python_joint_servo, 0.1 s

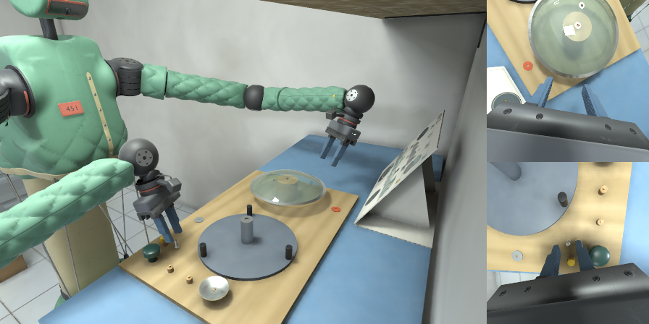R joints 52 44 -60 128 -127 98 59, 645 -126 878, 29 6 -95, 20 -98 0, 30. L joints 72 44 -64 72 -82 106 -104, 886 358 950, -29 -31 -91, -73 69 0, 57. Torso joints 642. Base. Camera 1123 -537 1325, -49 78 -39, 85 53 -3
right.servo_j([0.901, 0.760, -1.049, 2.231, -2.219, 1.714, 1.028])
right.gripper.move(0.030)
left.servo_j([1.259, 0.763, -1.110, 1.261, -1.436, 1.843, -1.813])
left.gripper.move(0.057)
torso.move(0.642)
base.move(0.000, 0.000, 0.000)

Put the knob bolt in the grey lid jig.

right.servo_j([0.886, 0.759, -1.062, 2.211, -2.244, 1.688, 1.015])
base.move(0.000, 0.000, 0.001)
